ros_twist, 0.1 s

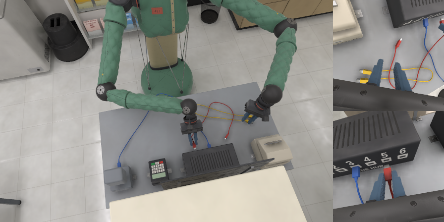R 932 4 913, 70 0 -71, 0 -100 0, 16. L 892 290 993, 16 -35 -93, -50 -84 23, 25. Base. Camera 1260 -152 2096, -42 4 -91, 19 98 -5

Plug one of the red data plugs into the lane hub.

right_twist: {linear: {x: 0.000, y: 0.000, z: 0.000}, angular: {x: 0.00, y: 0.00, z: 0.00}}
right_gripper: {position: 0.000}
left_twist: {linear: {x: 0.000, y: 0.000, z: 0.000}, angular: {x: 0.00, y: 0.00, z: 0.00}}
left_gripper: {position: 0.025}
cmd_vel: {linear: {x: 0.000, y: 0.000}, angular: {z: 0.00}}
